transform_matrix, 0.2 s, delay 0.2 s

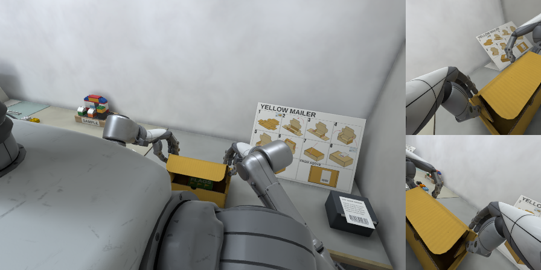R 615 -160 930, 15 33 -93, 89 37 27, 29, tips 15 29 134, 25 74 135, 7 74 135, -11 74 132. L 610 59 930, 16 -32 -93, -91 31 -26, 27, tips 15 -30 134, 25 -73 135, 6 -73 135, -11 -74 131. Base. Camera -45 -214 1437, 84 20 -50, 26 -96 6
right matrix: -0.437 0.887 0.147 0.615 0.867 0.373 0.329 -0.160 0.237 0.272 -0.933 0.930; gripper: 0.029; thumb: 0.015 0.029 0.134; index: 0.025 0.074 0.135; middle: 0.007 0.074 0.135; ring: -0.011 0.074 0.132
left matrix: -0.376 -0.912 0.163 0.610 -0.896 0.313 -0.315 0.059 0.237 -0.265 -0.935 0.930; gripper: 0.027; thumb: 0.015 -0.030 0.134; index: 0.025 -0.073 0.135; middle: 0.006 -0.073 0.135; ring: -0.011 -0.074 0.131
base: 0.000 0.000 0.000

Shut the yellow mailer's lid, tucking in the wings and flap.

right matrix: -0.504 0.864 0.012 0.645 0.825 0.477 0.302 -0.202 0.255 0.162 -0.953 0.946; gripper: 0.030; thumb: 0.015 0.028 0.134
left matrix: -0.329 -0.944 0.010 0.618 -0.916 0.317 -0.245 0.085 0.228 -0.090 -0.970 0.997; gripper: 0.029; thumb: 0.015 -0.028 0.135; middle: 0.007 -0.074 0.135
